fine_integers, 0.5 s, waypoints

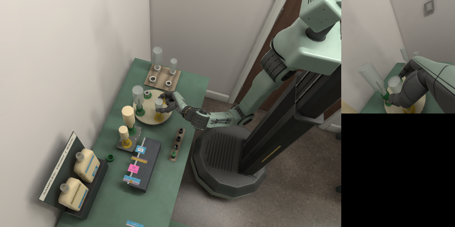R 542 120 188, 81 10 -58, 13 -99 1, 32, tips 21 21 149, 19 90 150, 8 53 79, -14 51 70. Base. Camera 375 775 1361, 7 -46 -88, -97 -25 5
54188,12037,18835,-27373,-1787,-14208,3164,2076,2069,14872,1945,9011,15026,813,5275,7907,-1359,5083,7034,0,0,0

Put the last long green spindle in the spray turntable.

51668,11729,20044,-27371,-1787,-14212,3038,1959,2210,14871,1996,9023,15026,814,5267,8986,-1357,4829,7938,9,-1,-1
